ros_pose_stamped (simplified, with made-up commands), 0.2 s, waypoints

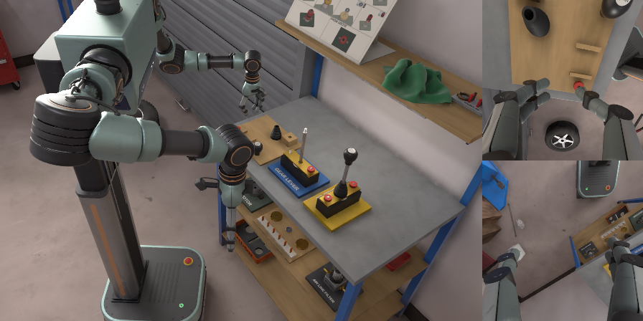R 390 -404 383, 0 0 -100, 0 100 0, 126, tips 0 -75 146, 12 74 147, -12 74 147. L 431 419 122, 0 -1 -100, -74 -67 0, 38, tips 0 28 145, 12 -27 147, -12 -26 146. Base. Camera 419 -1028 1152, -1 74 -68, 100 3 2
right_pose: {position: {x: 0.3900, y: -0.4035, z: 0.3830}, orientation: {x: 0.000, y: 1.000, z: -0.001, w: 0.001}}
right_gripper: {position: 0.1261}
right_thumb: {thumb_x: 0.0000, thumb_y: -0.0749, thumb_z: 0.1456}
right_index: {index_x: 0.0115, index_y: 0.0737, index_z: 0.1467}
right_middle: {middle_x: -0.0115, middle_y: 0.0737, middle_z: 0.1467}
left_pose: {position: {x: 0.4309, y: 0.4193, z: 0.1222}, orientation: {x: 0.915, y: -0.403, z: 0.003, w: 0.002}}
left_gripper: {position: 0.0377}
left_thumb: {thumb_x: 0.0000, thumb_y: 0.0280, thumb_z: 0.1453}
left_index: {index_x: 0.0115, index_y: -0.0272, index_z: 0.1469}
left_middle: {middle_x: -0.0115, middle_y: -0.0264, middle_z: 0.1460}
base: {forward: 0.0000, left: 0.0000, turn_left: 0.000}

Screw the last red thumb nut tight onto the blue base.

right_pose: {position: {x: 0.3962, y: -0.4073, z: 0.3790}, orientation: {x: 0.000, y: 1.000, z: 0.000, w: 0.000}}
right_index: {index_x: 0.0115, index_y: 0.0736, index_z: 0.1468}
right_middle: {middle_x: -0.0115, middle_y: 0.0736, middle_z: 0.1468}
left_pose: {position: {x: 0.4209, y: 0.4190, z: 0.1022}, orientation: {x: 0.913, y: -0.407, z: 0.001, w: 0.000}}
left_gripper: {position: 0.0375}
left_thumb: {thumb_x: 0.0000, thumb_y: 0.0281, thumb_z: 0.1452}
left_index: {index_x: 0.0115, index_y: -0.0269, index_z: 0.1469}
left_middle: {middle_x: -0.0115, middle_y: -0.0269, middle_z: 0.1456}
